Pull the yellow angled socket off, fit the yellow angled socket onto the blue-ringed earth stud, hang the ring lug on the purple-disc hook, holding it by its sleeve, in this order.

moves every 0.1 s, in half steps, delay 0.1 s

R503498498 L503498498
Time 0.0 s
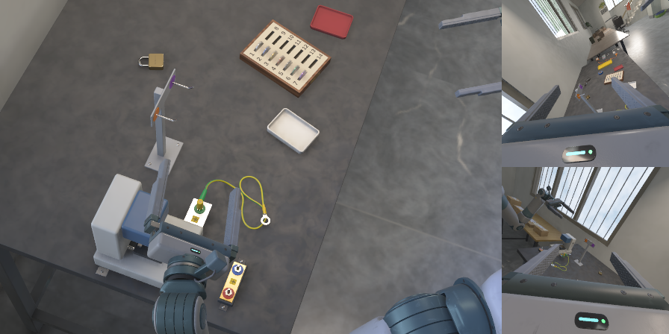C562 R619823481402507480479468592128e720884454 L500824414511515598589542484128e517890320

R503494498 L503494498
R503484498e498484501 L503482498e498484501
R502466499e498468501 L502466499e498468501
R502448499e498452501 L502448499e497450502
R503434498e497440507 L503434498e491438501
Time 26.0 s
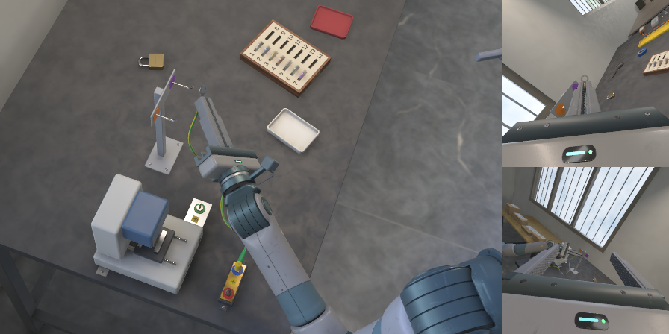C562 R620794481402507480479468592128e720854454 L501857475465498594573562528006e572889348

L470498507
L463502510
L464508509
L469514508
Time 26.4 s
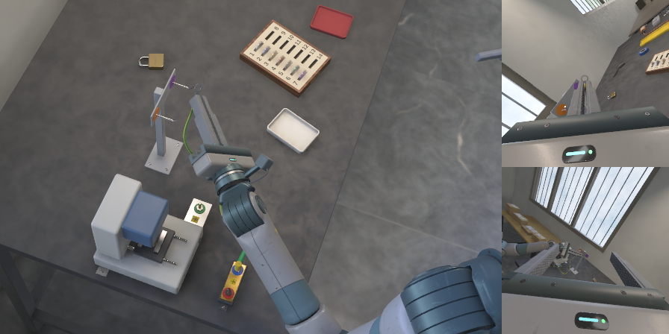C562 R620793481402507480479468592128e720854454 L497857476465498594573562528006e568888349

L473514507
L474512509
L476508508
L482504506
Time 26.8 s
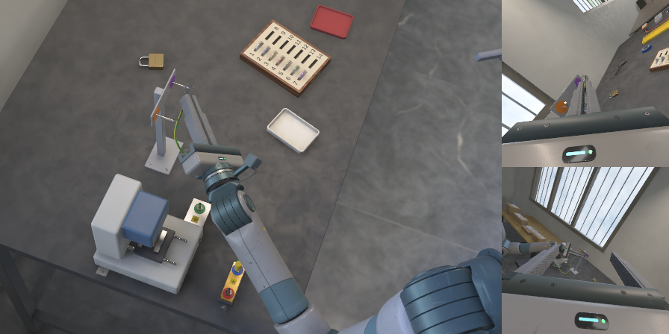C562 R619793481402507480479468592128e720854454 L492859478465498594573562528006e563887349

hold
hold
hold
hold
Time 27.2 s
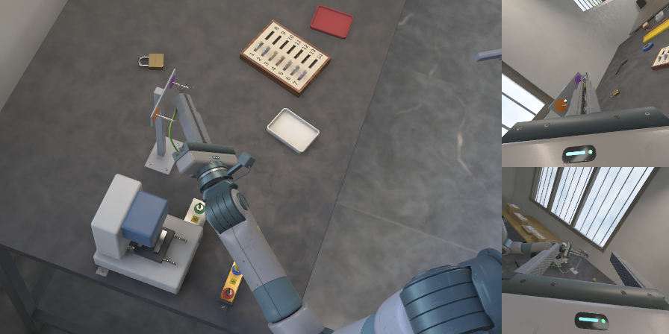C562 R619793481402507480479468592128e720854454 L490860479465499594573562528006e561887349

L500498497502500499522
hold
hold
hold
L507498493
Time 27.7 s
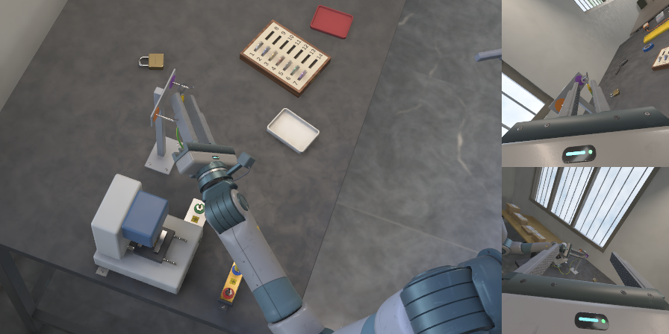C562 R619794481402507480479468592128e720854454 L490860478465498594574561529028e561887349

L517502483
L528504467
L540506454
L552508438501500502510
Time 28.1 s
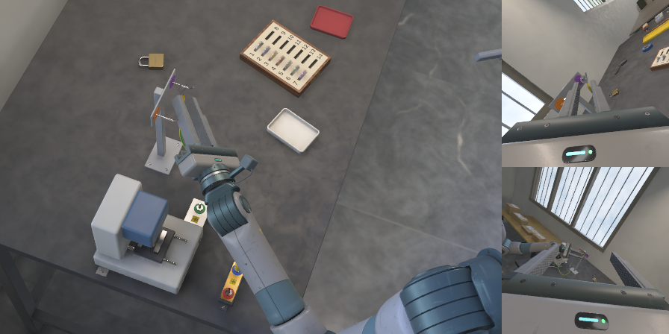C562 R619794481402507480478468592128e720854454 L492861477465498594574561529028e562887347

L562508426
L566508418501500502531
L565506416
L558504426500500500509
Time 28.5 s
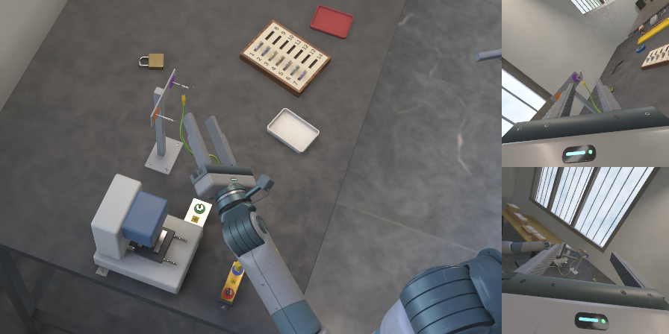C562 R619793481402507480478468592128e720854454 L500862466465498594573562529061e571889337

L544502441
L529500462
L516500478
hold
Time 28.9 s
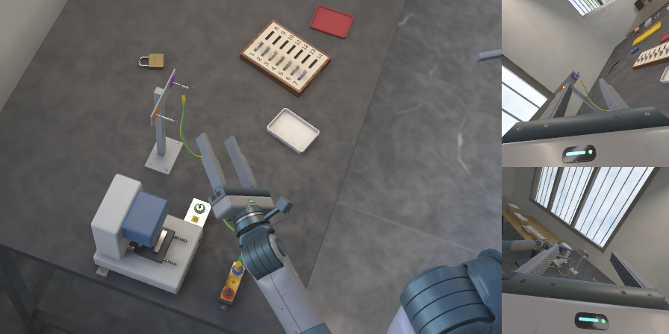C562 R620793481402507480479468592128e720854454 L508863456465498594573562529070e579889326

hold
hold
hold
hold
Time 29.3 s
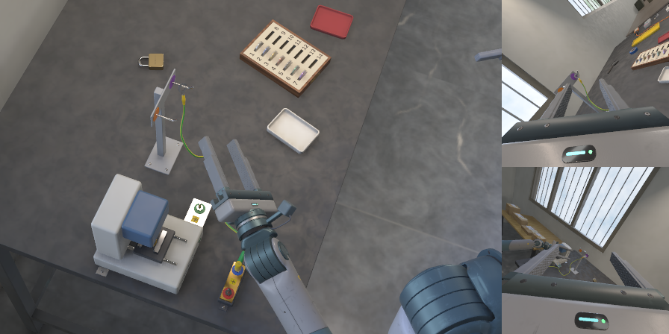C562 R619794481402507480478468592128e720854454 L509863455465498594573562529070e579889325

hold
hold
hold
hold
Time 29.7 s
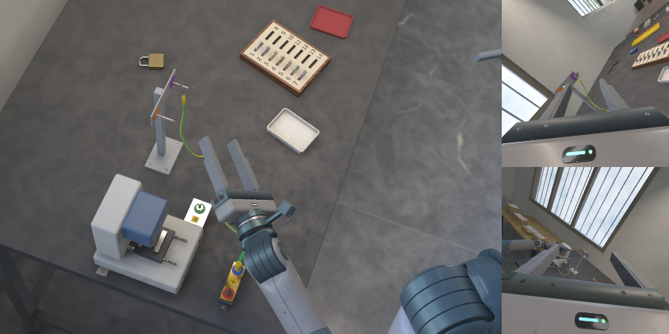C562 R619793481402507480479468592128e720854454 L509863455465498594573562529070e579889325

hold
hold
hold
hold
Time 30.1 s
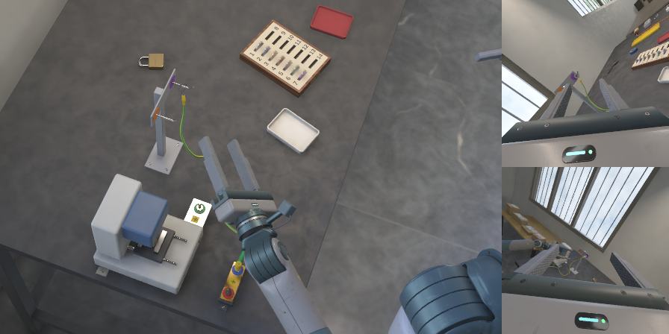C562 R619793481402507480479468592128e720854454 L509863455465498594573562529070e579889325

done
